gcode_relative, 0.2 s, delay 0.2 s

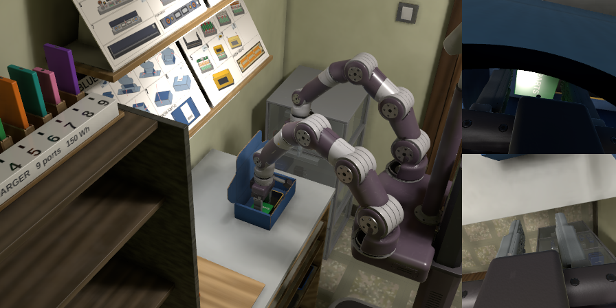R 479 -201 118, 1 21 -98, 100 -2 0, 40. L 491 50 30, 1 0 -100, 0 -100 0, 61. Base. Camera -89 1360 1347, 38 -70 -60, -88 -47 -1

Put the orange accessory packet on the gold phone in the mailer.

T2 G91 G1 X0.3 Y0.3 Z9.5
